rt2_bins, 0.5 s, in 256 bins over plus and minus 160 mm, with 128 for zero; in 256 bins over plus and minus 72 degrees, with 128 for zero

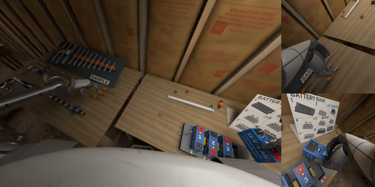R 233 -616 234, -2 14 -99, 12 -98 -14, 45, tips 14 20 134, 27 81 136, 8 81 135, -11 46 60. L 489 399 193, 0 0 -100, -73 69 0, 55, tips 13 -16 134, 26 -86 135, 7 -86 135, -11 -43 71. Base. Head 5 55. Camera 124 5 760, 57 5 -82, 9 -100 0

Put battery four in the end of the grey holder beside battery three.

0 101 143 100 128 128 92 182 129 128 128 128 128 128 128 128 128 128 128 128 128 128 128 128 128 128 120 128 128 128 128 128 128 128 128 128 128 128 128 128 128 128 128 128
